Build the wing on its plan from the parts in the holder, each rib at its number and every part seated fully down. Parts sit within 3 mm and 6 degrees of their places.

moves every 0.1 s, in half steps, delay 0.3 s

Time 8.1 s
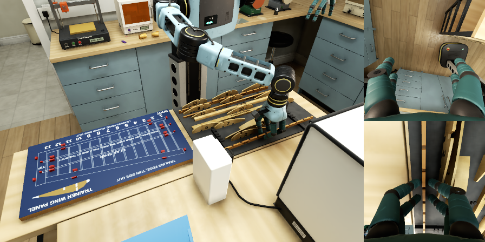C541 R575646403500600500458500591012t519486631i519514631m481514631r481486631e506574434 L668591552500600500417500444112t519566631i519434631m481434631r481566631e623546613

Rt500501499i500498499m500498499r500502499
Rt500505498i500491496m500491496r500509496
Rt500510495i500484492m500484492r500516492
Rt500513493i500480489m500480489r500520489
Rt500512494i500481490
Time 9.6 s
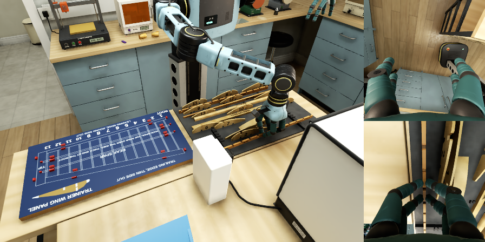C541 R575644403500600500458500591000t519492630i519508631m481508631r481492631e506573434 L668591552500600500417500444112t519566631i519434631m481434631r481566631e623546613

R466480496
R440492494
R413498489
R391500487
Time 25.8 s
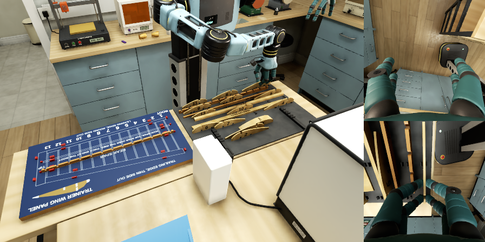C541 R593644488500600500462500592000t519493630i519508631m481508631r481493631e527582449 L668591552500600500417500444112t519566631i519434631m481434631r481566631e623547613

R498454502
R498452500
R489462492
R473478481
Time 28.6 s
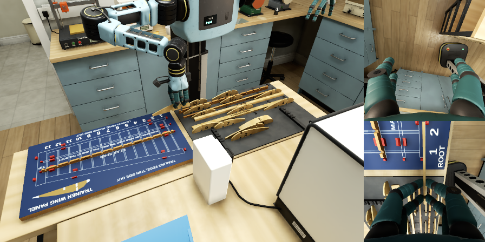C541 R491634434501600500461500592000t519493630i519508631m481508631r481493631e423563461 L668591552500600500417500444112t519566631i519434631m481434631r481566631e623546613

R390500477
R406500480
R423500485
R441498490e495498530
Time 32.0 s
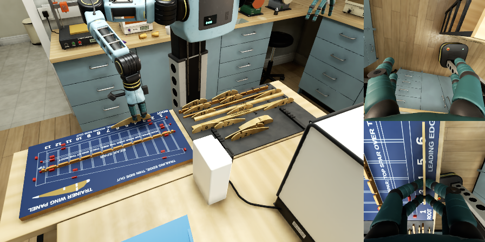C541 R454641425500600500461500592000t519493630i519507631m481507630r481493631e414559484 L668591552500600500417500444112t519566631i519434631m481434631r481566631e623546613

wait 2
Rt500505498i500491496m500490496r500509496
Rt500501500i500499500m500499500r500501500
Rt500498500i500502500m500502500r500498500
Rt500496500i500504500m500504500r500496500
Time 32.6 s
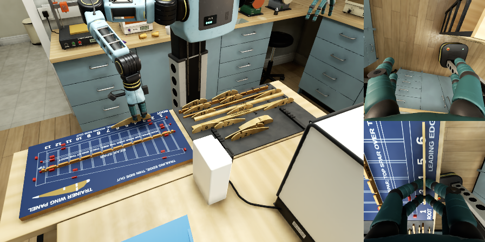C541 R454641425500600500461500592000t519493630i519507631m481507630r481493631e414559484 L668591552500600500417500444112t519566631i519434631m481434631r481566631e623547613

Rt500495499i500504499m500504499r500496499
hold
Rt500498500i500503500m500503500r500497500
Rt500498501r500497501
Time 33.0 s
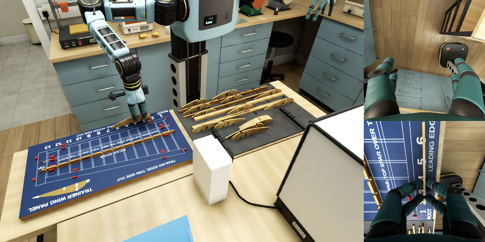C541 R454641425500600500461500592005t519490631i519510631m481510631r481490631e414559484 L668591552500600500417500444112t519566631i519434631m481434631r481566631e623547613

Ri500502501m500502501
hold
R498494502i500501500r500499500
R498486502
R500472502
R500460502
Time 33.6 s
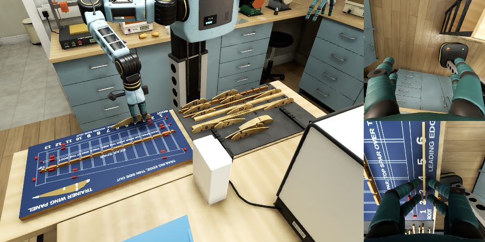C541 R454641425500600500461500592013t519486631i519514631m481514631r481486631e414559484 L668591552500600500417500444112t519566631i519434631m481434631r481566631e623547613

R512462502
R530476505
R557490512
R582498516
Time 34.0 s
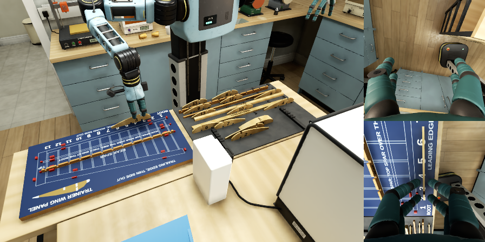C541 R454636425500600500461500592013t519486631i519514631m481514631r481485631e414558486 L668591552500600500417500444112t519566631i519434631m481434631r481566631e623547613

R604500522
R619500526e518520428
R626500532
R628500534
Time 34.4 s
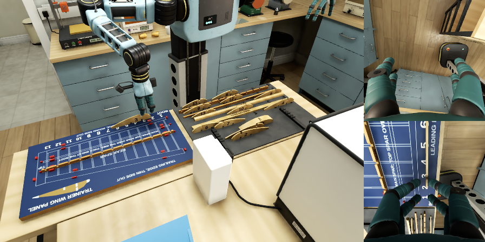C541 R464634427500600500461500592013t519486631i519514631m481514631r481485631e414558483 L667591552500600500417500444112t519566631i519434631m481434631r481566631e623547613

R627500538
R627500540
R626498544
R624498546
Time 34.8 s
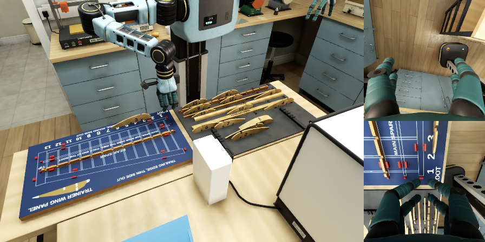C541 R488634433499600500461500592013t519486631i519514631m481514631r481485631e421563464 L668591552500600500417500444112t519566631i519434631m481434631r481566631e623547613

R622500547
R621500549e611524409
R621500553
R620498555
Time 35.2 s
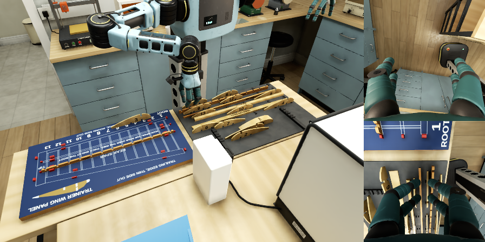C541 R507634439499600500461500592013t519486631i519514631m481514631r481485631e431567451 L668591552500600500417500444112t519566631i519434631m481434631r481566631e623547613

R618498559
R617498561
R617500563
R617500565e641512481
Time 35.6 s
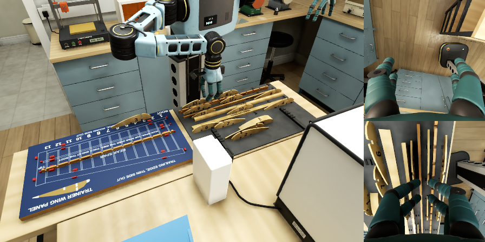C541 R529634448499600500461500592013t519486631i519514631m481514631r481485631e451571436 L668591552500600500417500444112t519566631i519434631m481434631r481566631e623547613

R611500564e637510495
R601498560
R588498556
R575498549
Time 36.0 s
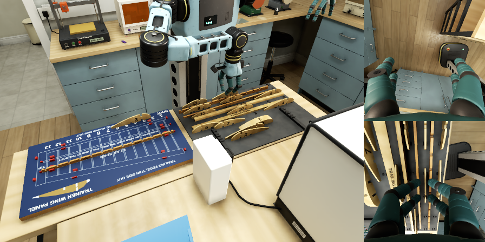C541 R549634459499600500461500592013t519486631i519514631m481514631r481485631e476575429 L668591552500600500417500444112t519566631i519434631m481434631r481566631e623547613

R560504541
R545516532
R532520524
R522518516
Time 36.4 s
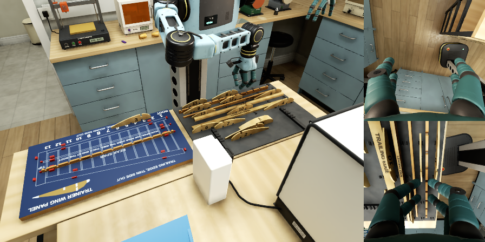C541 R564634468499600500461500592013t519486631i519514631m481514631r481485631e496576431 L668591552500600500417500444112t519566631i519434631m481434631r481566631e623546613

R510512510
R503506505
hold
hold
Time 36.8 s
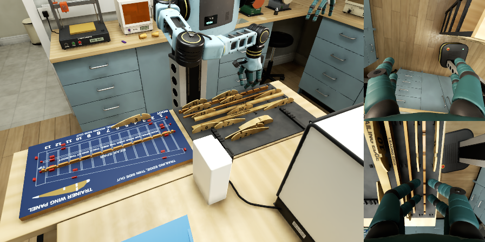C541 R571637472500600500461500592013t519486631i519514631m481514631r481485631e504578434 L668591552500600500417500444112t519566631i519434631m481434631r481566631e623546613

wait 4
R496498499
hold
hold
R496500501
hold
hold
hold
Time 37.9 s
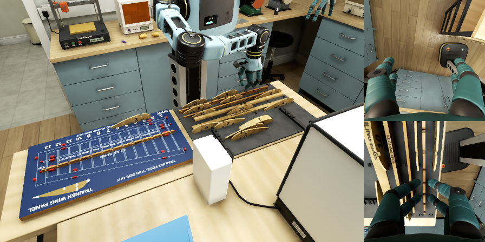C541 R571638472500600500461500592013t519486631i519514631m481514631r481485631e504578434 L668591552500600500417500444112t519566631i519434631m481434631r481566631e623546613

R498512500
R498524500
R498538500
R498544500
R498542502
R496534501
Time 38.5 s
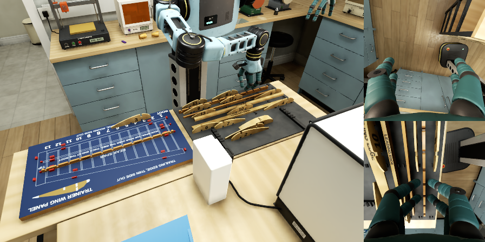C541 R571640472500600500461500592013t519486631i519514631m481514631r481485631e504579434 L668591552500600500417500444112t519566631i519434631m481434631r481566631e623546613

R498520502
hold
hold
hold
